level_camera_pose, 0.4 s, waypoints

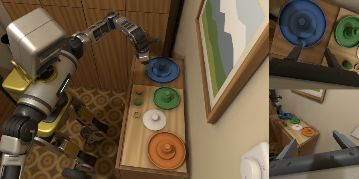R -158 596 67, 82 25 51, 57 -42 -70, 110. L 86 780 724, 32 95 -2, -3 -1 -100, 67. Base. Camera 881, 1 81 58, 100 -1 0
R461649267582525551557458430110 L522695431532595498497499400067 B500500500

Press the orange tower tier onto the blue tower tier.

L525688394533594488470499405067
